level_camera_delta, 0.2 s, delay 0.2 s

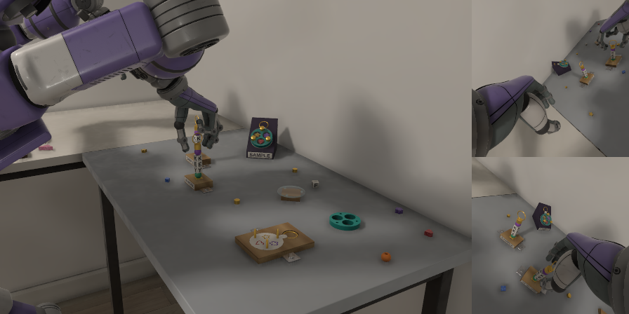R -86 316 967, 0 100 -1, 82 0 58, 39, tips 15 20 124, 24 74 126, 6 75 125, -10 41 63. L -280 214 1260, 0 100 0, -100 0 -9, 36, tips 15 -21 125, 24 -72 125, 6 -72 125, -10 -40 66. Base. Camera 1214, 0 34 94, 100 0 0

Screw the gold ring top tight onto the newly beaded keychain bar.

R502500499500415501501t500500500i500500500m500500499r500499502 L500500500500500500501t500499500i500500500m500500500r500500500
